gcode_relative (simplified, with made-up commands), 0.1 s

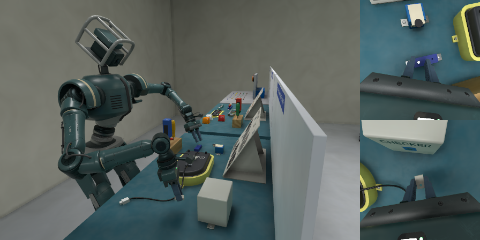R 534 -282 67, 25 8 -97, 32 -95 0, 21. L 426 324 60, 46 -20 -87, -41 -91 0, 25. Base. Camera 804 -916 524, -36 90 -25, 93 36 -4

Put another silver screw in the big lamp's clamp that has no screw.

T1 G91 G1 X-0.2 Y5.6 Z0.2 A-0.1 B-0.1 C4.2 S17.8
